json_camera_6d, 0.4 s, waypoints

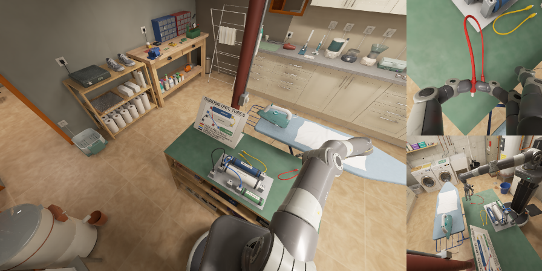R 679 212 945, -38 57 73, -21 -82 53, 5, tips 0 -17 157, 30 95 176, 0 12 159, -30 95 176. Base. Camera 997, 0 -65 -76
{"arm": {"position": [0.679, 0.212, 0.945], "rotation": [-0.900, -0.049, -0.434, -0.212, -0.820, 0.531], "gripper": 0.005, "thumb": [0.000, -0.017, 0.157], "index": [0.030, 0.095, 0.176], "middle": [0.000, 0.012, 0.159], "ring": [-0.030, 0.095, 0.176]}, "base": [0.000, 0.000, 0.000]}

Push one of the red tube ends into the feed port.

{"arm": {"position": [0.649, 0.192, 0.922], "rotation": [-0.822, -0.475, -0.314, 0.288, -0.822, 0.491], "gripper": 0.000, "thumb": [0.000, -0.003, 0.148], "index": [0.030, 0.094, 0.176], "middle": [0.000, -0.011, 0.145], "ring": [-0.030, 0.095, 0.176]}, "base": [0.000, 0.000, 0.000]}
